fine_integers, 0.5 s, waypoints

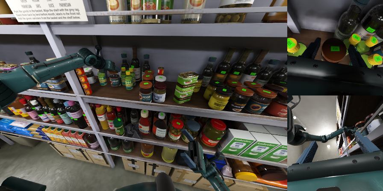R 357 -116 1046, 12 65 75, 99 -17 -1, 100. L 694 323 1213, 82 -12 -56, -13 -99 2, 73. Base. Head 10 35. Camera 116 15 1437, 81 14 -57, 17 -98 0
35733,-11644,104609,-6367,-5226,-16484,10000,69441,32309,121255,27026,-1693,14340,7318,0,0,0,1752,6113

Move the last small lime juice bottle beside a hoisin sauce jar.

35740,-11637,104608,-6370,-5227,-16483,10000,69307,34961,124368,27482,716,15293,5414,2,-18,0,1745,6119
